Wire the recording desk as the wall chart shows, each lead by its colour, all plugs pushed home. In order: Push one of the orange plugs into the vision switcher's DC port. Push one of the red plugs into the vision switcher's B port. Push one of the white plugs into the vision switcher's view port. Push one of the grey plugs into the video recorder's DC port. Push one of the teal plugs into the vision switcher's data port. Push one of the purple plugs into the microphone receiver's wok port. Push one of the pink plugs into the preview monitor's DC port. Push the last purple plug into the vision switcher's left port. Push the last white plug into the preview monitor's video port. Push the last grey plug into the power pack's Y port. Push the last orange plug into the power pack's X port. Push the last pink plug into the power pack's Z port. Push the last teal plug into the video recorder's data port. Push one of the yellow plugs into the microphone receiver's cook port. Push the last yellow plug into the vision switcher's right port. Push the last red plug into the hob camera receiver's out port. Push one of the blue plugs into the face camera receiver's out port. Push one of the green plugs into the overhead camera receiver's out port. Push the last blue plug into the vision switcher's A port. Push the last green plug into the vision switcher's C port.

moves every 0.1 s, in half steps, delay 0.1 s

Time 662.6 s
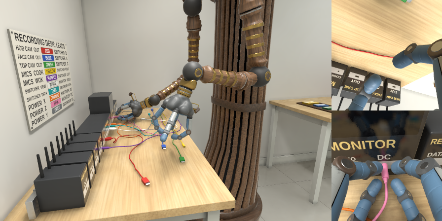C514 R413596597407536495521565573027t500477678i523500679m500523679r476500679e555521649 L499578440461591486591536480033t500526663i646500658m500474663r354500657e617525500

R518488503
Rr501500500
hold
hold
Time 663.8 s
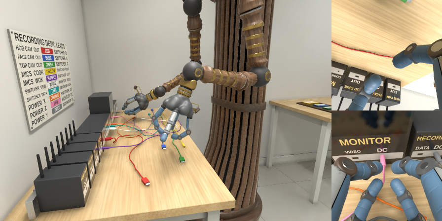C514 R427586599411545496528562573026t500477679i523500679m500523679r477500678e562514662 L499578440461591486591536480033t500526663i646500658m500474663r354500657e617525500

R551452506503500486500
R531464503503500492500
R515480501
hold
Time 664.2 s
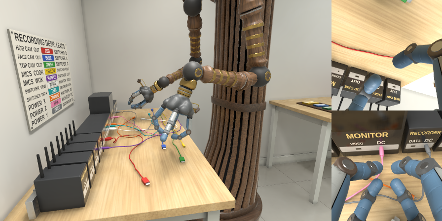C514 R437577600416554496534558574026t500477679i523500679m500523679r477500678e564506674 L499578440461591486591536480033t500526663i646500658m500474663r354500657e617525500

hold
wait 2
Lt500504503i498500501m500497503r502500502
R503498499 Lt500521513i490500508m500480513r510500508
Lt500545519i478500515m500456519r523500516
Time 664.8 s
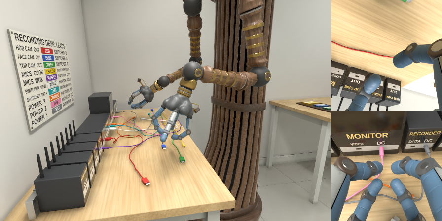C514 R437577600416554497534558574026t500477679i523500679m500523679r477500678e564506674 L499578440461591486591536480037t500529665i644500659m500472665r355500658e617525500

Lt500565513i470500517m500435514r531500518
Lt500559503i474500514m500441504r527500514
Lt500538496i485500507m500460497r516500507
Lm500480496
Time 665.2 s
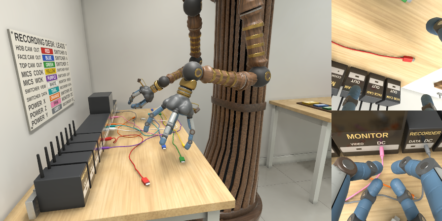C514 R437577600416554497534558574026t500477679i523500679m500523679r477500678e564506674 L499578440461591486591536480177t500600681i614500678m500404682r387500677e617525500

hold
Li499500500
Rt500496501i505500502m500504501r495500502
Rt500477506i531500508m500523506r475500508
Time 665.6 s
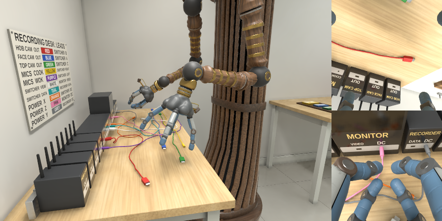C514 R437577600416554497534558574026t500477679i523500679m500523679r477500679e564506674 L499578440461591486591536480195t500610678i610500679m500391679r390500679e617525500

Rt500453508i574500504m500553508r428500505
Rt500433502i600500486m500573501r405500491
Rt500440495i581500478m500564494r413500477
Rt500460492
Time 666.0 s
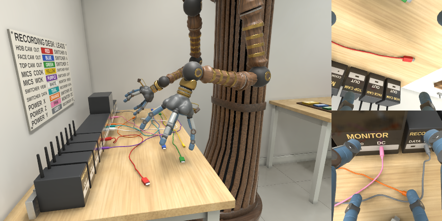C514 R437577600416554497534558574146t500418686i607500681m500583686r397500683e564506674 L499578440461591486591536480195t500610678i610500679m500391679r390500679e617525500

Rt500481494
Rt500492497i513500490r485500488
Ri510500492m500502499
R501496498496502499500t500513500i510500493m500497499 L500498504497502501500t500495500i495500500m500504500r505500500
